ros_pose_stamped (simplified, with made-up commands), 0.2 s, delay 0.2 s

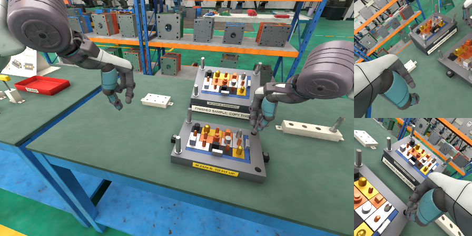R 736 -116 85, -1 0 -100, 96 27 -1, 5, tips 21 43 153, 34 68 155, 9 69 154. L 613 299 170, 0 0 -100, -99 16 0, 6, tips 21 -39 153, 23 -78 155, 9 -54 92. Base. Camera 259 24 427, 76 23 -61, 29 -96 0
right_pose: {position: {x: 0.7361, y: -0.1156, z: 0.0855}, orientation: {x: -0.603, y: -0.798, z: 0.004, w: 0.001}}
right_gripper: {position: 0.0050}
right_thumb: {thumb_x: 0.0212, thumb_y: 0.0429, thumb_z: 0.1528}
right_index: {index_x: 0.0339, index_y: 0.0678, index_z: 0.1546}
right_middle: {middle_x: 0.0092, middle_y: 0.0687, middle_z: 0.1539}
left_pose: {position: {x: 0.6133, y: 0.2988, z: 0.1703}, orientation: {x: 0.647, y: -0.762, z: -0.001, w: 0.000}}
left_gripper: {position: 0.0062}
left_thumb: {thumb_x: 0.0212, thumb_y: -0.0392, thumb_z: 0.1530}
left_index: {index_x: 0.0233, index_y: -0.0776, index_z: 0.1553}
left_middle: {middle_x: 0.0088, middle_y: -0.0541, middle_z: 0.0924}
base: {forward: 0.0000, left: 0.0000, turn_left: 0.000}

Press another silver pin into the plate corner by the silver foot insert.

right_pose: {position: {x: 0.7368, y: -0.1143, z: 0.0849}, orientation: {x: -0.603, y: -0.798, z: -0.004, w: -0.007}}
right_gripper: {position: 0.0000}
right_thumb: {thumb_x: 0.0228, thumb_y: 0.0542, thumb_z: 0.1496}
right_index: {index_x: 0.0322, index_y: 0.0609, index_z: 0.1521}
right_middle: {middle_x: 0.0088, middle_y: 0.0635, middle_z: 0.1516}
left_pose: {position: {x: 0.6134, y: 0.2990, z: 0.1703}, orientation: {x: 0.647, y: -0.762, z: -0.001, w: 0.000}}
left_gripper: {position: 0.0058}
left_thumb: {thumb_x: 0.0211, thumb_y: -0.0384, thumb_z: 0.1530}
left_index: {index_x: 0.0231, index_y: -0.0768, index_z: 0.1553}
left_middle: {middle_x: 0.0080, middle_y: -0.0542, middle_z: 0.0929}
base: {forward: 0.0001, left: 0.0001, turn_left: 0.000}
